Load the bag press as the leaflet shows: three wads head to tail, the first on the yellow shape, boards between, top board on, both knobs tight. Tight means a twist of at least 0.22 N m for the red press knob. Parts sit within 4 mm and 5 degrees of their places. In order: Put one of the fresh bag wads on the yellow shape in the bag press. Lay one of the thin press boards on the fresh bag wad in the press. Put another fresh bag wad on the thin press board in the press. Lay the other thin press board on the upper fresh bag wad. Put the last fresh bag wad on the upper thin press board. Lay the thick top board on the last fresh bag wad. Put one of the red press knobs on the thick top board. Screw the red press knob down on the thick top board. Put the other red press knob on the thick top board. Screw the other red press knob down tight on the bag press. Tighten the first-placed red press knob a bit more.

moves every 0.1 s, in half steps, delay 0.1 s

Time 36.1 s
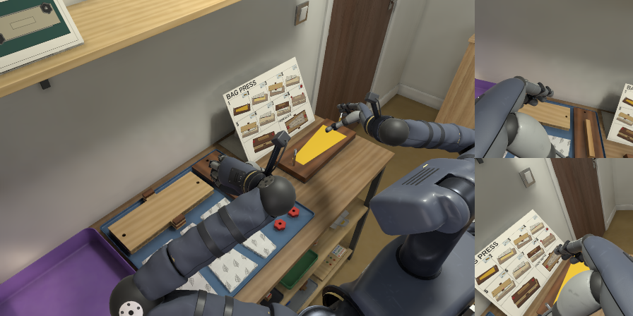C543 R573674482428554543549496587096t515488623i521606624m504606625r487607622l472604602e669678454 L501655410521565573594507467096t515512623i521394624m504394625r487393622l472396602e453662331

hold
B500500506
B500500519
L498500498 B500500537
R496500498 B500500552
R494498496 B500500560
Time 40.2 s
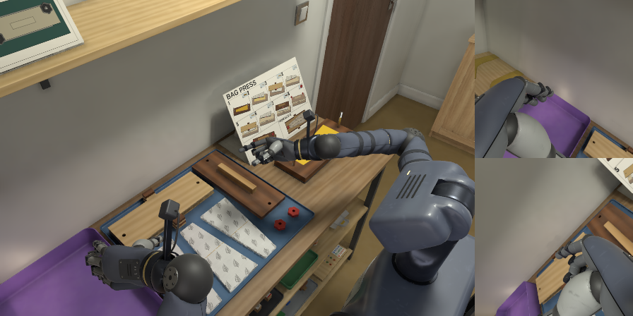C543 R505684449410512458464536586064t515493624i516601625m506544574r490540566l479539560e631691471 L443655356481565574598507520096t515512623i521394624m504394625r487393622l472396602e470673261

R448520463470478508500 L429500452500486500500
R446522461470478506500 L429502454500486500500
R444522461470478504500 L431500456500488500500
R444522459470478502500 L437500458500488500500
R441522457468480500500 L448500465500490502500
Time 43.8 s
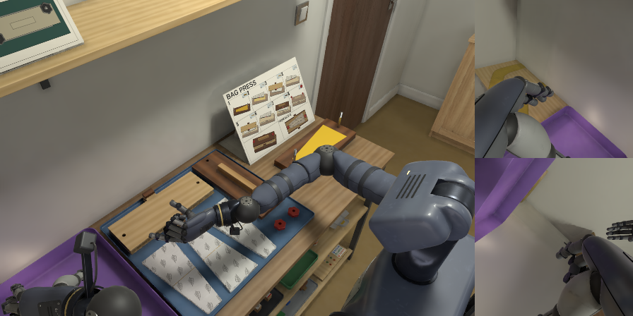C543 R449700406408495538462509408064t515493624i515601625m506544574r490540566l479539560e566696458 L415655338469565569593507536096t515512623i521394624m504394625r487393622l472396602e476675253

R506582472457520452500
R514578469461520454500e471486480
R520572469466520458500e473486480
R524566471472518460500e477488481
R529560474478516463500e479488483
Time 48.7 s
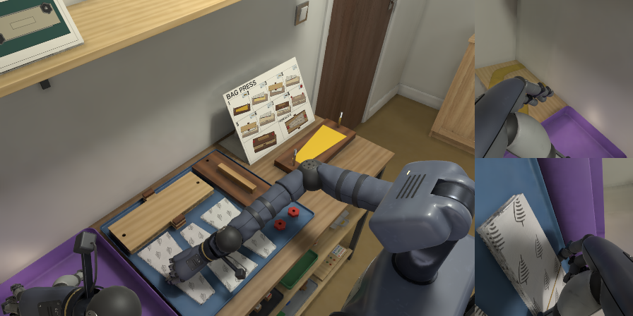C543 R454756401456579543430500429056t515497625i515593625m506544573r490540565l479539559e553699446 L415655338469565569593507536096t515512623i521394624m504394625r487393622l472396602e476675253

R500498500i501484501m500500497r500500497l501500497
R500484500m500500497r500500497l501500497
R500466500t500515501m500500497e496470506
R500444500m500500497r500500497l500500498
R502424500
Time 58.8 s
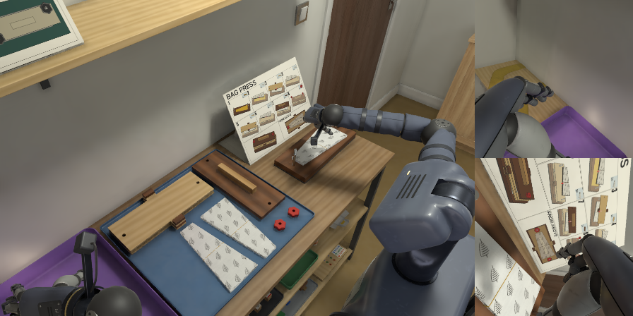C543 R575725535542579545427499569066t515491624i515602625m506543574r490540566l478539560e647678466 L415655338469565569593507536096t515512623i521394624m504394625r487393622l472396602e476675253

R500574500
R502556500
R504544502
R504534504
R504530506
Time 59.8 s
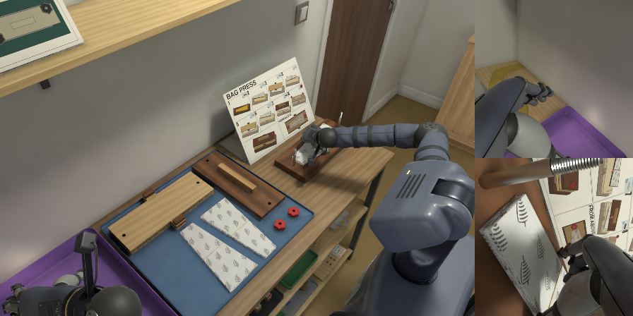C543 R576748536542579545427500569066t515491624i515602625m506543574r490540566l478539560e644683468 L415655338469565569593507536096t515512623i521394624m504394625r487393622l472396602e476675253

Rt500505500i500495500
hold
Rt500505500
Rt500501500i500504499
Rt500507502i500500501m500500499r500500499l501501499
Rt500514502i500493501m500500497r500500497l501500497
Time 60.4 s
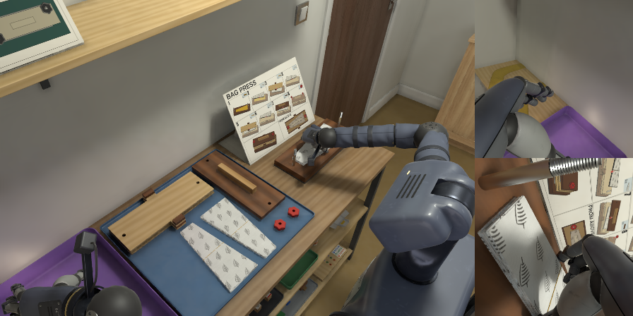C543 R576748536542579545427500569059t515495624i515595627m506543574r490540566l478539560e644683468 L415655338469565569593507536096t515512623i521394624m504394625r487393622l472396602e476675253

Rt500517501i500486502l501501497
Rm500500497r500500497
R500494502t501514501i501486502m500500497r500500497l501501497
R500486500m500500497
R500484500t501514500m500500497r500500497
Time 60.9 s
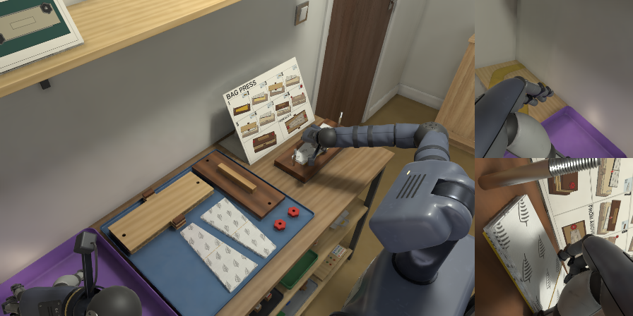C543 R576748536542579545427500569053t515501625i515594627m506543570r490540562l479540556e644682468 L415655338469565569593507536096t515512623i521394624m504394625r487393622l472396602e476675253

Ri500488501m500500497r500501497l500500498
R500496500
Ri500488501m500500497r500501497l500500498
Rt500514500i500487500l500501498
R502504500
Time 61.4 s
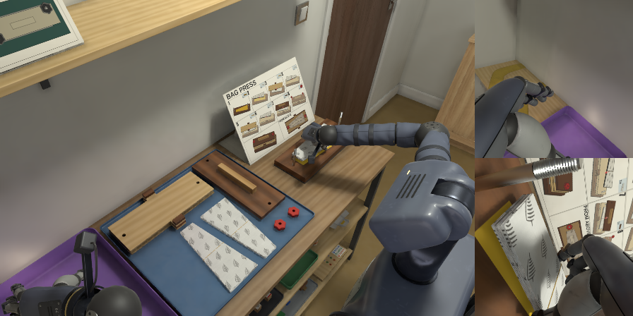C543 R576746536542579545427500569050t516503625i515593627m506543566r490541559l479540553e644682467 L415655338469565569593507536096t515512623i521394624m504394625r487393622l472396602e476675253

R504512502m500501498r500501499
R506514502
Rt500514500i500486501m500501499r500501499l500501499
hold
hold
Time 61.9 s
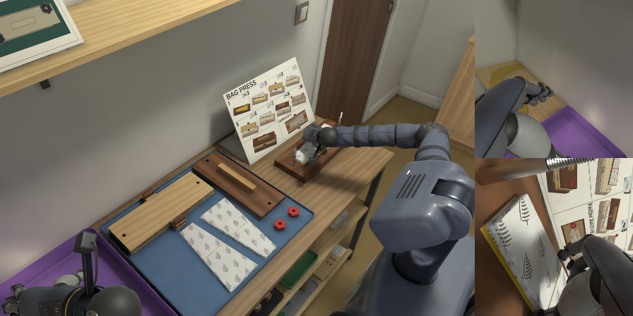C543 R577748536542579545427500569049t515504625i515592626m506545563r490542556l478541551e644683467 L415655338469565569593507536096t515512623i521394624m504394625r487393622l472396602e476675253

R500500498500498500500
R502502498
R502502498500498500500
hold
hold
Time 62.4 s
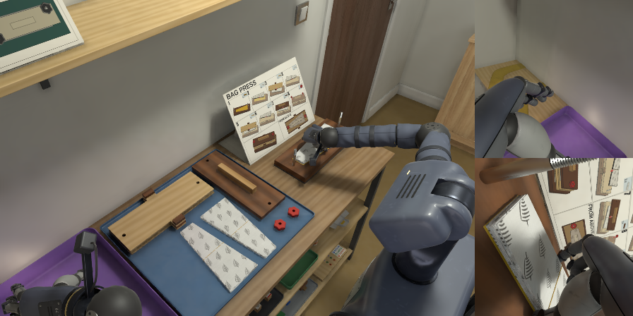C543 R577748536542579545426500568049t515504625i515592626m506545563r490542556l478542551e645683467 L415655338469565569593507536096t515512623i521394624m504394625r487393622l472396602e476675253

R500502500t501511500i501489500r500501500
Rt500504500i500496500
Rt500499500i500501500r500499500
Rt500498500i500502500r500499500
Rt501497500i500503500
Rt501496500i500503500
Rt501490500i500508499m500499505r500499502l500498504
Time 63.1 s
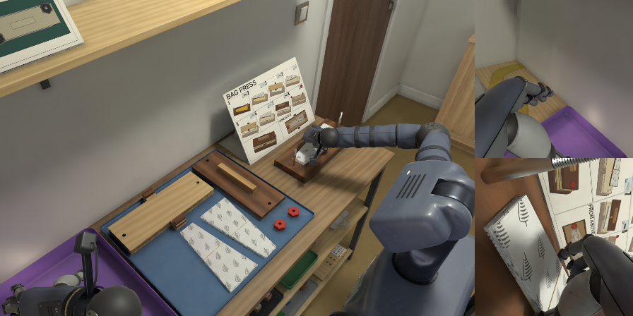C543 R577748536542579545426500568053t514501625i515595626m506545563r490542556l478542551e645683467 L415655338469565569593507536096t515512623i521394624m504394625r487393622l472396602e476675253

Rt501488498m500498507r500499506l500499503
Ri501503499m500499509r500499505l501498506
Rt500498500m500500506l500499502
Ri501500500m500501504r499501504l500500502
Ri500501500l500500502
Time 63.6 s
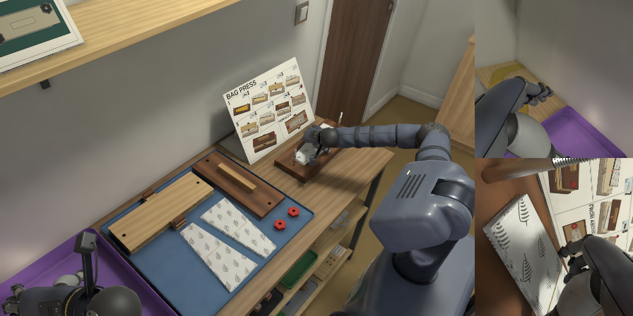C543 R577748536542579545426500568068t515490623i515601625m506543572r491540561l478540556e645683467 L415655338469565569593507536096t515512623i521394624m504394625r487393622l472396602e476675253

hold
Rm500500501r500500502
R500496500l500500502
R500478500r500499501
R500456498l501500501
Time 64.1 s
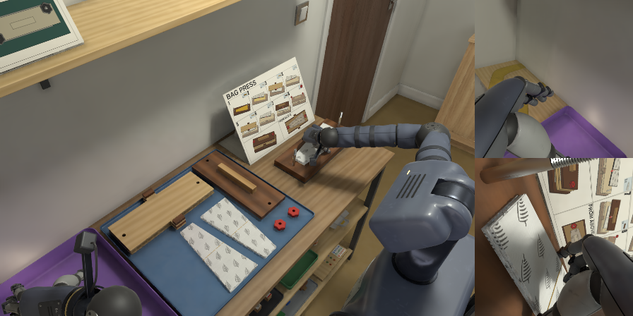C543 R577748536542579545426500568067t515491624i515602625m506544574r490541565l478540558e645683467 L415655338469565569593507536096t515512623i521394624m504394625r487393622l472396602e476675253

R498432496
R496416496l501499500
R496412494
R496420494
R496438496
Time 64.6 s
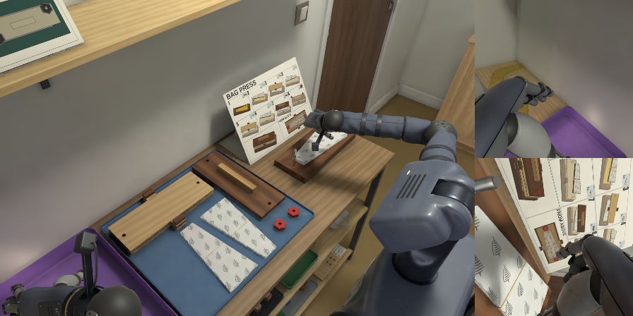C543 R576727535541579546426500568067t515491624i515602625m506544574r490540566l479539559e648680466 L415655338469565569593507536096t515512623i521394624m504394625r487393622l472396602e476675253

R498460498
R498480500
hold
hold
hold
Rm500500501
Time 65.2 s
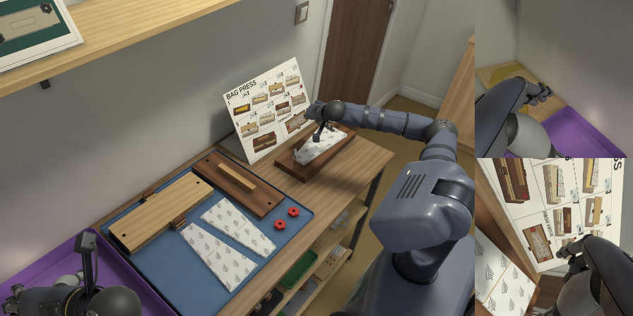C543 R576719534542579545426500568067t515491624i515602625m506544574r490540566l479539559e648678466 L415655338469565569593507536096t515512623i521394624m504394625r487393622l472396602e476675253

Rt500499500i502501500m499501512
Rt500498500i505503500m498512533
Rt500497499i507503499m499541546
Ri506502500m501554538
Rm502549517
Ri502503499m501527503
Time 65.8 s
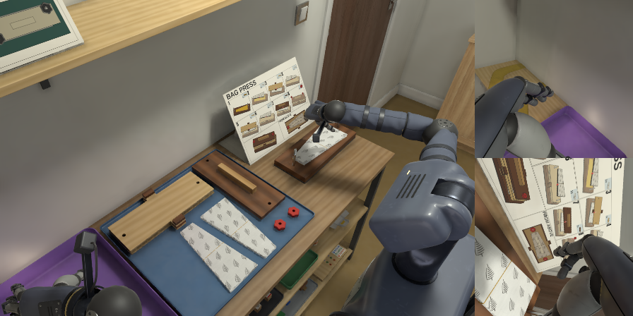C543 R576720534542579545426500568081t515489623i521603625m504566617r490540566l479539559e648678466 L415655338469565569593507536096t515512623i521394624m504394625r487393622l472396602e476675253

Rm500512499
hold
hold
R479500485500500502500t500512501i500490501m500492500e490492503
R456500468498500506500t500517501i500485501m500488500e480490507
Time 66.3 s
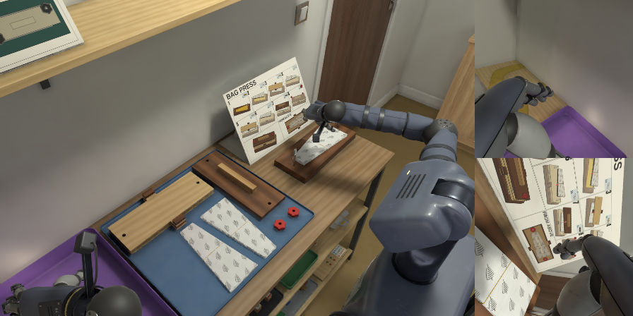C543 R576720534542579545426500568096t515488623i524606624m506606625r490540566l479539559e648678466 L415655338469565569593507536096t515512623i521394624m504394625r487393622l472396602e476675253

R435502454497500510500t500515501i500486501m500488500
R421502444495500512500t500512500i500489500m500488500
R414502439495500514500t500514500i500488500m500488500
R412504437495500514500t500507500i500490500m500488500
R412504437495500514500t500505500i500496500m500489500e439496518
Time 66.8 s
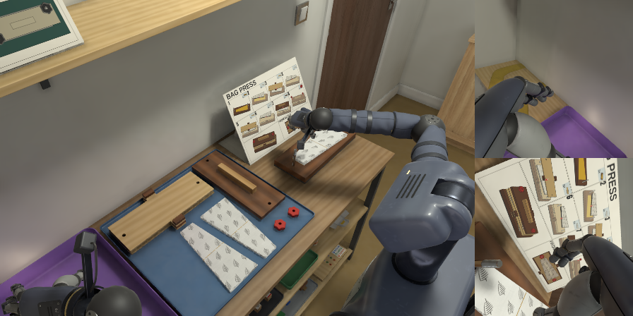C543 R560720523535583543426496568067t515507624i524587626m506590625r490540566l479539559e639677470 L415655338469565569593507536096t515512623i521394624m504394625r487393622l472396602e476675253

R412502439495500514500t500503500i500496500m500495500e437494516
R414502439493500514500m500496500e435496512 Le500502500
R414504437493500514500m500499500e432500510
R412502437495498514500e428500506
R412504437495498514500t500504500i500497500m500498500 Le500500500
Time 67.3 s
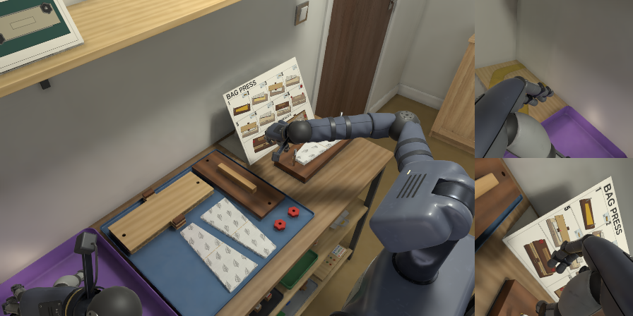C543 R532721504522590538428488568047t515516624i524578626m506578625r490540566l479539559e621676474 L415655338469565569593507536096t515512623i521394624m504394625r487393622l472396602e476675253

R414506439495498514500t500501500i500499500m501500500
R412506439495498514500
R414510437495498514500i500501500m500501500
R412510437497498514500t500499500
R414514439497498514500
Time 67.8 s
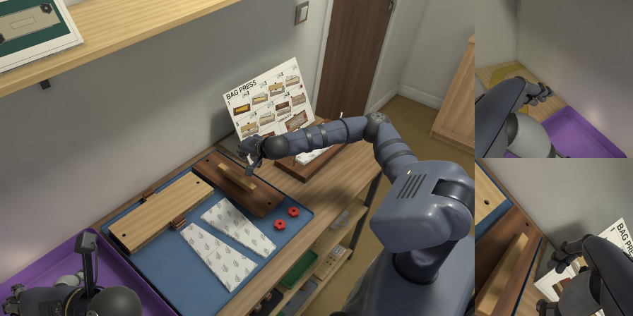C543 R507723486508594534429482568045t515517624i524576626m507577625r490540566l479539559e600678473 L415655338469565569593507536096t515512623i521394624m504394625r487393622l472396602e476675253

R414514439495498514500
R414516439495498514500e424516474
R414516439495498514500e426514470
R414514439497496514500e428518466
R414514437497496516500e430520462
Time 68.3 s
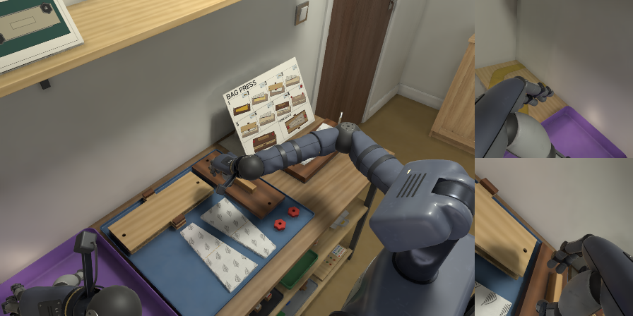C543 R482727469495595530430476567046t515517624i524577626m506577625r490540566l479539559e578682467 L415655338469565569593507536096t515512623i521394624m504394625r487393622l472396602e476675253

R414516437495496516500e431518458
R414516439495496514500
R418514441497496514500
R425514444497498514500
R442510459497498510500
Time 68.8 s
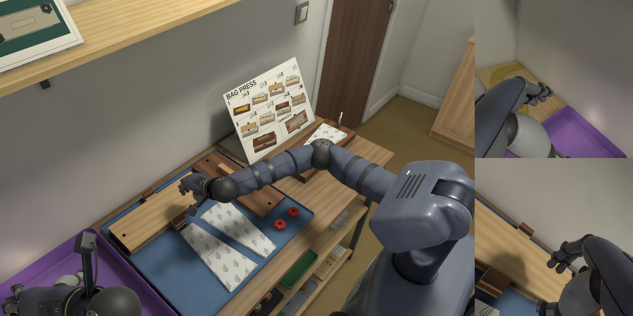C543 R458732451481595526432469566046t515517624i524577626m506577625r490540566l479539559e559688454 L415655338469565569593507536096t515512623i521394624m504394625r487393622l472396602e476675253

R462508472498498506500e472502472
R481502487
hold
R502498502500500502500
R502500502
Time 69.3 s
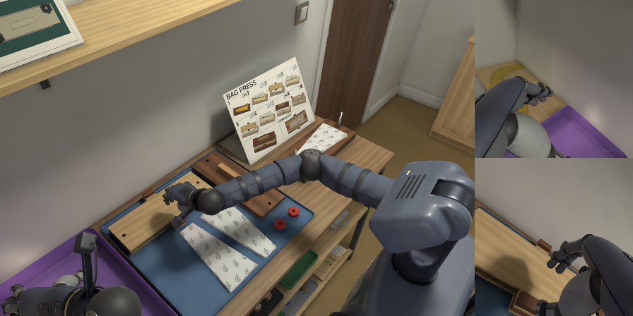C543 R448733444477594524433466566046t515517624i524577626m506577625r490540566l479539559e551690447 L415655338469565569593507536096t515512623i521394624m504394625r487393622l472396602e476675253

hold
hold
hold
R500518500
R500538500
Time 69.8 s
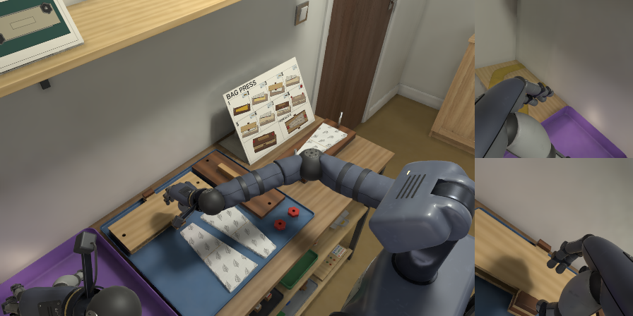C543 R448734445476594524433466566046t515517624i524577626m506577625r490540566l479539559e552690447 L415655338469565569593507536096t515512623i521394624m504394625r487393622l472396602e476675253

R500542500
R500538500500498500500
R502534500
R502530500
R500526500
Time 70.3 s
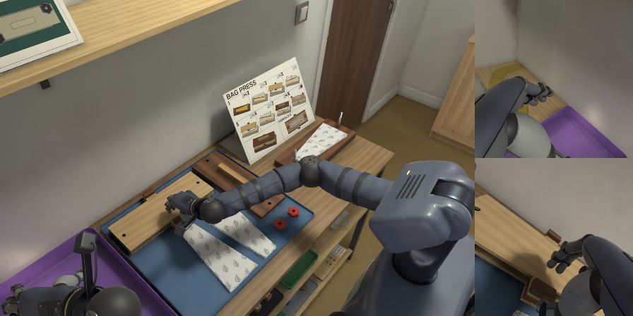C543 R448744445476594524432466565046t515517624i524577626m506577625r490540566l479539559e552696446 L415655338469565569593507536096t515512623i521394624m504394625r487393622l472396602e476675253

R500524498
R500514498
R500504500
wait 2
Rt500504500i500495500m500496500
Rt500505500i500494500m500495500
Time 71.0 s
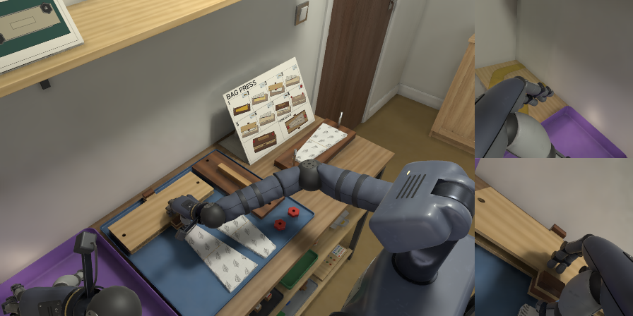C543 R448748444476594524432466565046t515517624i524577626m506577625r490540566l479539559e552699445 L415655338469565569593507536096t515512623i521394624m504394625r487393622l472396602e476675253

Rt500505500i500494500m500495500
Rt500504500i500494500m500495500
Rt500504500i500494500m500495500
Rt500504500i500494500m500495500
Rt500504500i500494500m500495500
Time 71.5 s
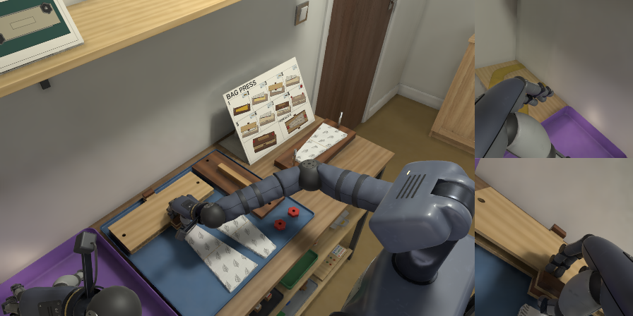C543 R448748444476594524432466565033t515522624i524569626m506571625r490540566l479539559e552699445 L415655338469565569593507536096t515512623i521394624m504394625r487393622l472396602e476675253

Rt500504500i500494500m500495500
Rt500505500i500494500m500495500
Rt500505500i500493500m500495500
Rt500500499i500492499m500495500
Ri500497499m500495500
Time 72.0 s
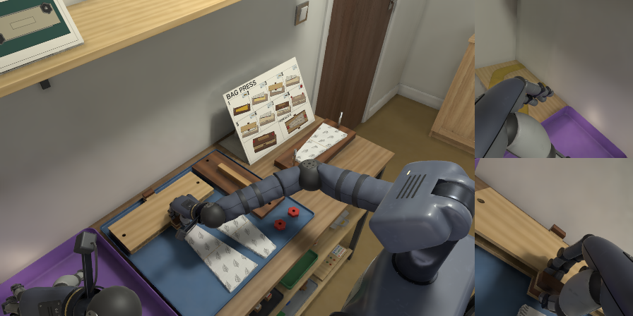C543 R448748445475594524432466565020t515527625i524561627m506562625r490540566l479539559e552699445 L415655338469565569593507536096t515512623i521394624m504394625r487393622l472396602e476675253

Rt500507499i499494498m500498499
Rt501516497i498492498m500496498r500500498l500501498
Rt502523494i498489496m500493496r500500497l501500497
Ri497488495l501500497
Rt502521493i497486495m499491496r500500497l501500498
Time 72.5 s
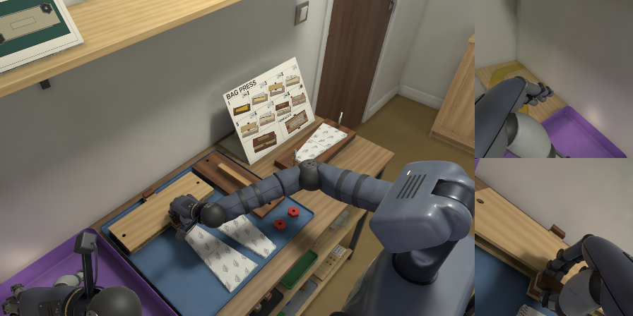C543 R448748444476594524432466565017t515529625i524560627m506561625r490540564l479539558e552699445 L415655338469565569593507536096t515512623i521394624m504394625r487393622l472396602e476675253

Rm499491496r500500497l500500498
R500500500l500500498
R500490502t502520494r500500497l500500498
R500476502e496480504
R500452500r500501497l500501498
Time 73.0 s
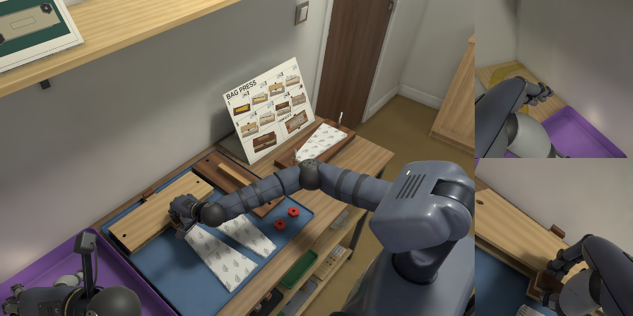C543 R448747445476594523432466565016t515529624i524560627m506561625r490540560l479539554e552698445 L415655338469565569593507536096t515512623i521394624m504394625r487393622l472396602e476675253

R500436498
R500426500
R500430500t504520494r500501499l500501499
R500444502
R502462500e500478504
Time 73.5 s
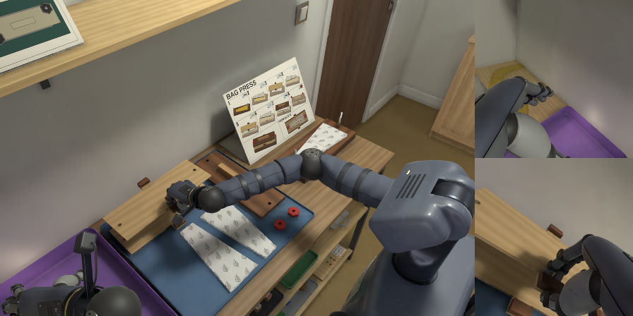C543 R448730444476594523432466565016t514529624i524560627m506561626r490541557l478541552e552690447 L415655338469565569593507536096t515512623i521394624m504394625r487393622l472396602e476675253

R502480500r500501499l500501499e502484504
hold
hold
hold
R519490511
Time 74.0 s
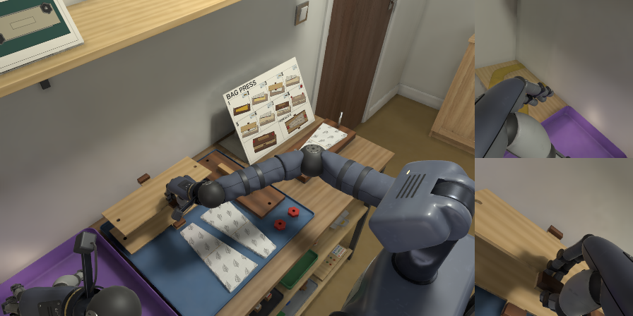C543 R448727445476594523432467565016t515529624i524560627m506561626r490542556l478542551e552687448 L415655338469565569593507536096t515512623i521394624m504394625r487393622l472396602e476675253

R543480522
R564472536
R579468544502500502500e569480558
R587466547
R589464547
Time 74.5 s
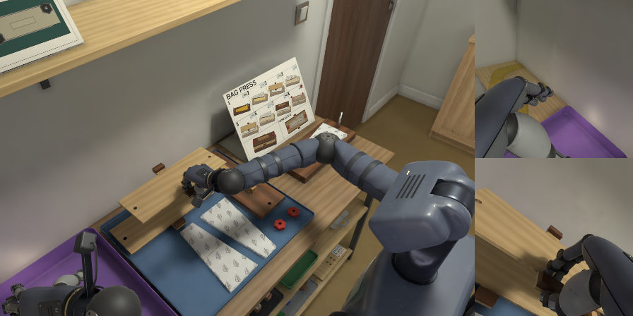C543 R461721452475594524432466565016t515529624i524560627m506561626r490542556l478542551e564684458 L415655338469565569593507536096t515512623i521394624m504394625r487393622l472396602e476675253

R587464547
R589464547e586478539
R589464549e594476535
R589464549e594484527
R589464547e595488521
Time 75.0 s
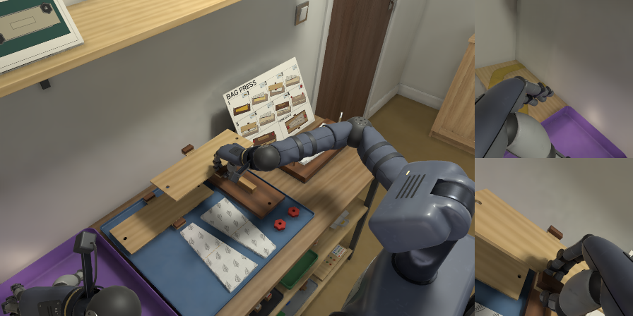C543 R488711466475594524432465565016t515529624i524560627m506561626r490542556l478542551e588679471 L415655338469565569593507536096t515512623i521394624m504394625r487393622l472396602e476675253

R587464547e599486514
R587466549e597486506
R589470549e598494500
R591476547502502502500e604498494
R593484549e603498486
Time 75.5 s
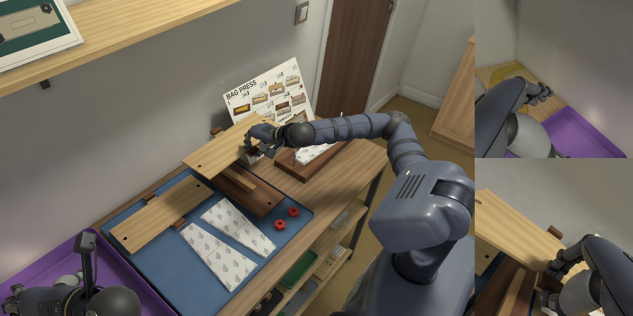C543 R512702480475594524433465565016t515529624i524560627m506561626r490542556l478542551e616677474 L415655338469565569593507536096t515512623i521394624m504394625r487393622l472396602e476675253

R591496549e603504480
R591504549e600504470
R591516549
R589522549
R589526549
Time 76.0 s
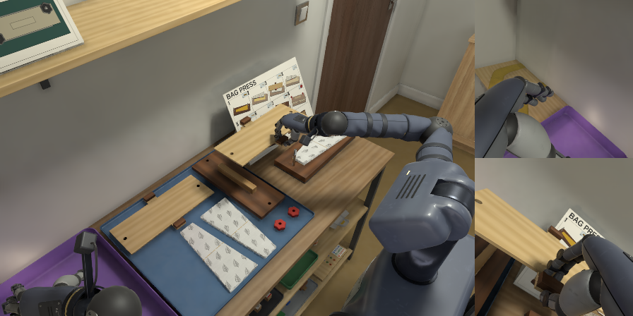C543 R538704493475594525433465566016t515529624i524560627m506561626r490542556l478542551e645677467 L415655338469565569593507536096t515512623i521394624m504394625r487393622l472396602e476675253

R589528547502500502500
R589528547
R589528547
R587530547502502500500
R587528549
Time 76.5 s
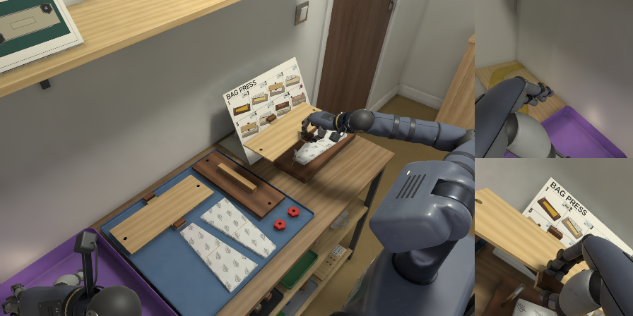C543 R563712507475593525433464565016t515529624i524560627m506561626r490542556l478542551e666679454 L415655338469565569593507536096t515512623i521394624m504394625r487393622l472396602e476675253

R589528547
R589528547502500502500
R585526545e530500466
R577524542
R560518533502502502500
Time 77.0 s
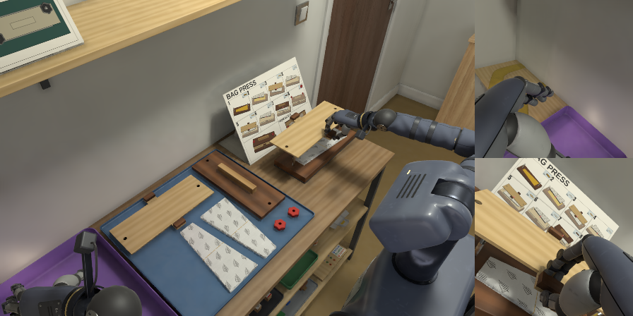C543 R587720520474593526434463565016t515529624i524560627m506561626r490542556l478542551e677677442 L415655338469565569593507536096t515512623i521394624m504394625r487393622l472396602e476675253

R541514522
R519504509
R504498502
hold
hold
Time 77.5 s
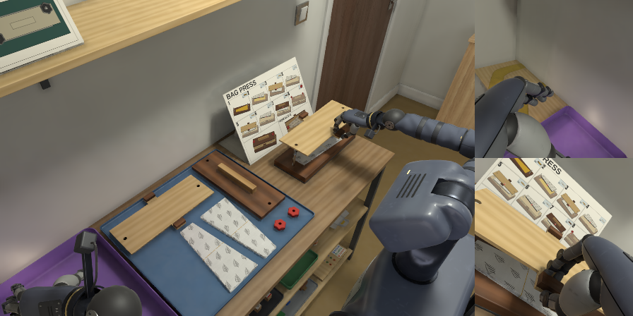C543 R594723524474593527435463566016t515529624i524560627m506561626r490542556l478542551e679676440 L415655338469565569593507536096t515512623i521394624m504394625r487393622l472396602e476675253

hold
hold
hold
R500498498
hold
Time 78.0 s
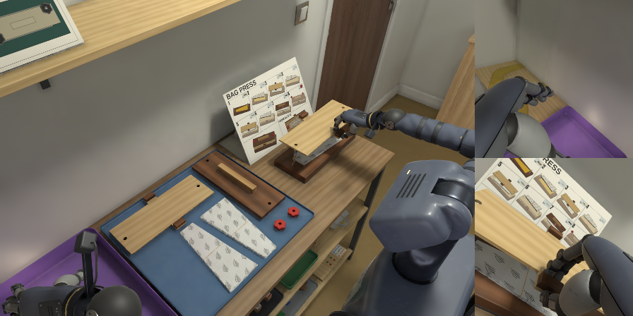C543 R594723524474593527435463566016t515529624i524560627m506561626r490542556l478542551e679676440 L415655338469565569593507536096t515512623i521394624m504394625r487393622l472396602e476675253

Rt504520494m500490495r499501499
hold
hold
R500506498
R500514498
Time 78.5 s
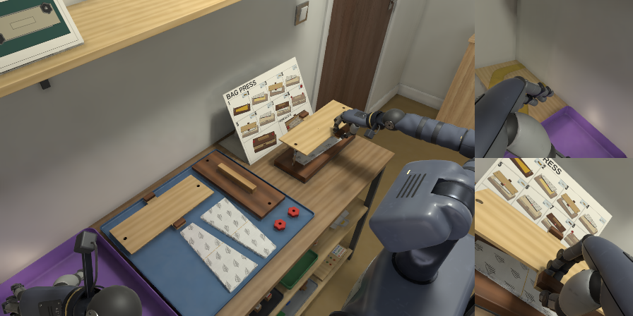C543 R594723524474593527435463566016t516529624i524560627m507561625r489543556l478542551e679676440 L415655338469565569593507536096t515512623i521394624m504394625r487393622l472396602e476675253

R500516500
R500514500
R500512500
R500510500
R502510500
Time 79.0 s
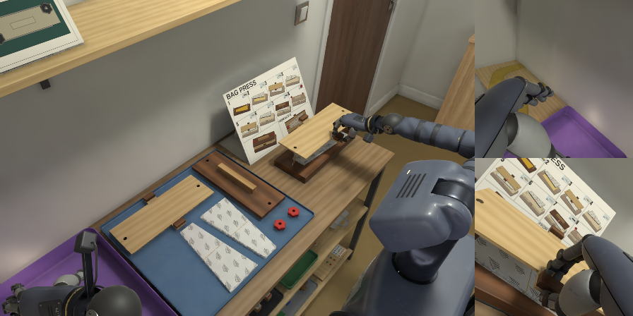C543 R594727524474593527435463566016t516529625i524560627m507561625r489543556l478542551e678676440 L415655338469565569593507536096t515512623i521394624m504394625r487393622l472396602e476675253

R502512498
hold
hold
hold
R500494500
R500484500
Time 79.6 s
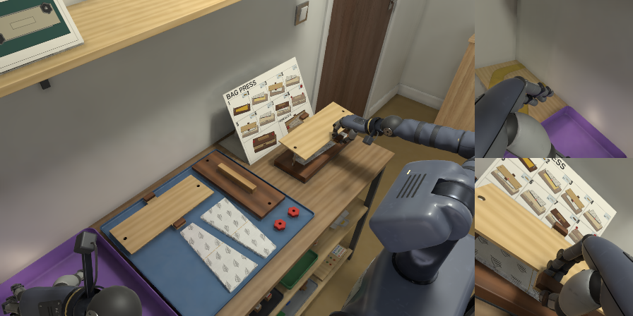C543 R594729524473592527435462566016t516529625i524560627m507560625r489543556l478542551e678676440 L415655338469565569593507536096t515512623i521394624m504394625r487393622l472396602e476675253

R500480500
R500480500
R500486500
hold
hold
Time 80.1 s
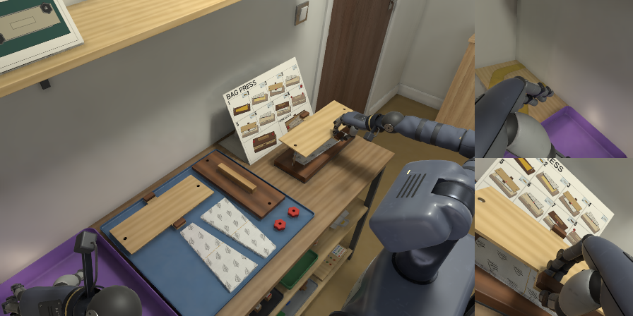C543 R594725524474593527435463566016t516529625i524559627m507560625r489543556l478542551e679676440 L415655338469565569593507536096t515512623i521394624m504394625r487393622l472396602e476675253

R500494502498496496500
R500492502494492494500
R500494502496494496500t501520494
hold
hold
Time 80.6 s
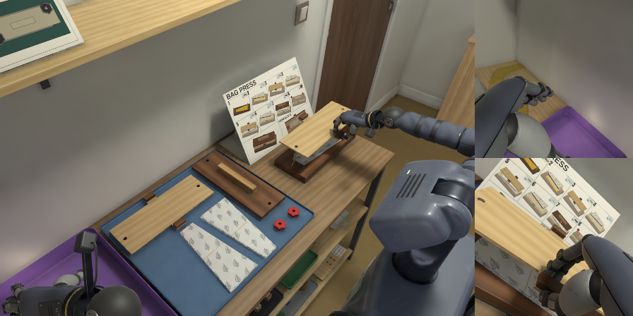C543 R594725524476594523431467565016t516529625i524559627m507560625r489543556l478542551e678676441 L415655338469565569593507536096t515512623i521394624m504394625r487393622l472396602e476675253

hold
hold
R500498498500502500500
hold
hold
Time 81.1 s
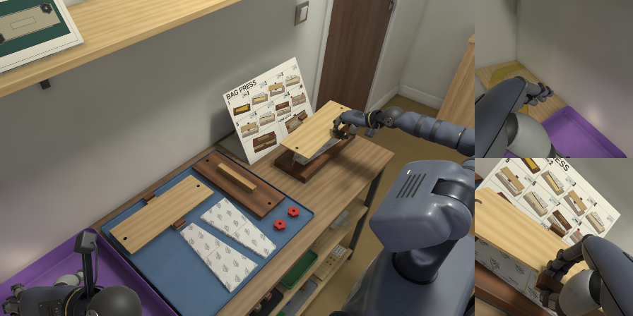C543 R594725524477595523431468565016t515529625i524559627m507560625r489543556l478542551e678676441 L415655338469565569593507536096t515512623i521394624m504394625r487393622l472396602e476675253

R502498500502500502500
hold
hold
R498500500500504502500
R498500500498506502500
